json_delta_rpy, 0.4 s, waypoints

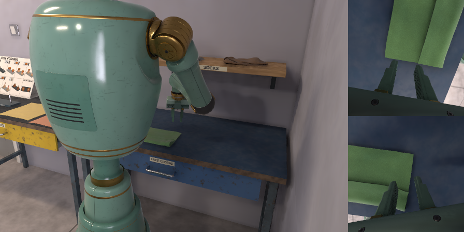R 472 -103 882, 9 5 -99, 35 -94 -1, 31. L 473 121 884, -7 -14 -99, -100 0 7, 31. Base. Camera -708 -538 1390, 87 33 -36, 36 -93 2

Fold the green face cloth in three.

{"right": {"position": {"x": 9.9, "y": 1.1, "z": -4.9}, "rotation": {"roll": 0.9, "pitch": -1.6, "yaw": 25.0}}, "left": {"position": {"x": 8.7, "y": -1.9, "z": -5.2}, "rotation": {"roll": -0.7, "pitch": -1.1, "yaw": 0.0}}, "base": {"forward": 0.1, "left": 0.0, "turn_left": 0.0}}
